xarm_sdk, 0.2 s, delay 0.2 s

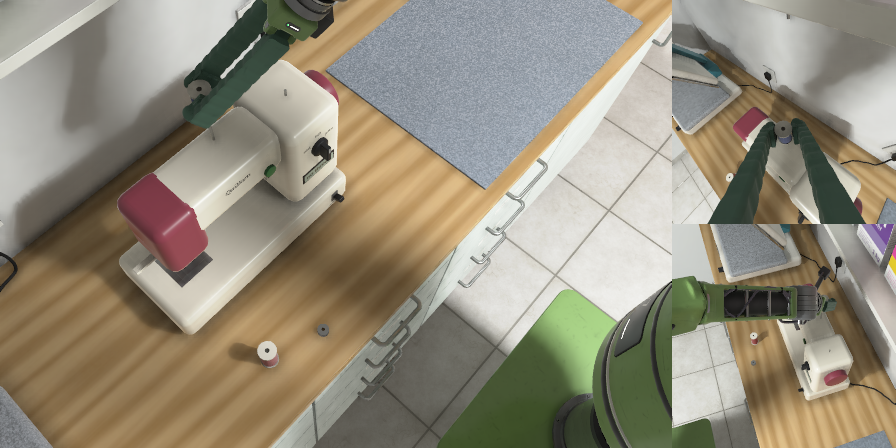R 829 258 380, 43 46 -78, 73 -68 0, 29. Camera 347 529 1055, 29 -34 -90, -73 -68 1
arm.set_servo_cartesian([829.3, 258.2, 380.2, 179.9, -39.1, 47.0])
arm.set_gripper_position(179)

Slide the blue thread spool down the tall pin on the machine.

arm.set_servo_cartesian([828.1, 258.3, 372.2, 179.9, -39.1, 47.0])
arm.set_gripper_position(8)
